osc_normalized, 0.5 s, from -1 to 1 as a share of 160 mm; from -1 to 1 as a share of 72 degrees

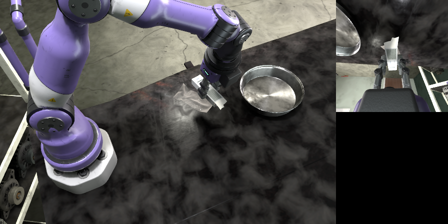R 315 6 1008, -4 24 -97, -98 -18 0, 24. Camera 81 -385 1545, 19 56 -81, 92 -39 -6

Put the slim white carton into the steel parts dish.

[0.448, -0.134, 0.099, -0.003, -0.004, -0.404, 0.60]
